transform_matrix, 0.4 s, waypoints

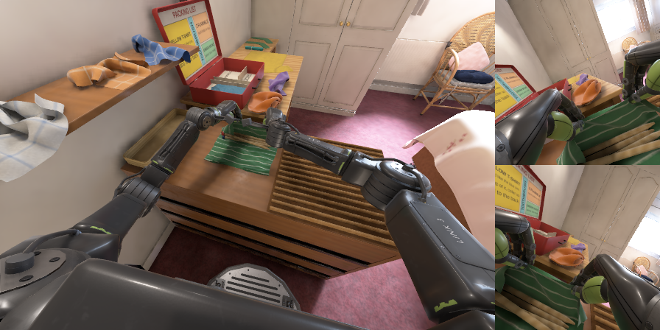R 685 62 806, 51 26 -82, 86 -9 50, 0, tips 14 42 125, 21 51 126, 4 49 126, -12 47 122, -27 49 109. L 698 184 805, 45 -33 -83, -86 9 -50, 0, tips 15 -43 123, 21 -54 126, 4 -52 124, -12 -49 122, -28 -50 109. Base. Head 12 50. Camera 99 17 1234, 63 13 -77, 21 -98 0
right matrix: -0.055 0.861 0.506 0.685 0.963 -0.089 0.255 0.062 0.265 0.501 -0.824 0.806; gripper: 0.000; thumb: 0.014 0.042 0.125; index: 0.021 0.051 0.126; middle: 0.004 0.049 0.126; ring: -0.012 0.047 0.122; little: -0.027 0.049 0.109
left matrix: -0.243 -0.859 0.450 0.698 -0.939 0.093 -0.331 0.184 0.242 -0.503 -0.830 0.805; gripper: 0.000; thumb: 0.015 -0.043 0.123; index: 0.021 -0.054 0.126; middle: 0.004 -0.052 0.124; ring: -0.012 -0.049 0.122; little: -0.028 -0.050 0.109
base: 0.000 0.000 0.000
head: 0.208 0.872

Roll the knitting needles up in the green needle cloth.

right matrix: -0.061 0.849 0.524 0.672 0.964 -0.086 0.251 0.063 0.258 0.521 -0.814 0.799; thumb: 0.017 0.061 0.117; index: 0.021 0.040 0.121; middle: 0.005 0.043 0.123; little: -0.028 0.049 0.109
left matrix: -0.248 -0.848 0.468 0.686 -0.938 0.090 -0.335 0.187 0.242 -0.522 -0.818 0.799; thumb: 0.017 -0.059 0.117; index: 0.020 -0.041 0.121; middle: 0.004 -0.050 0.123; ring: -0.012 -0.049 0.121; little: -0.027 -0.051 0.109
head: 0.206 0.872
